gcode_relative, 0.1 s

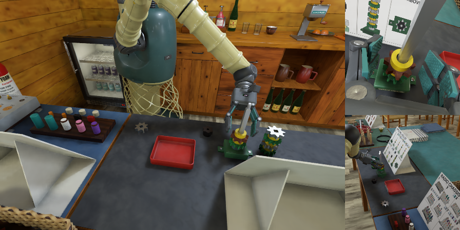R 919 -285 107, 49 -71 -51, -82 -57 1, 74. Camera 1096 -759 500, -60 53 -60, 66 75 0

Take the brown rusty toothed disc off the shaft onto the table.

G91 G1 X2.4 Y-2.9 Z0.1 A0.1 B0.3 C-0.1 S33.5
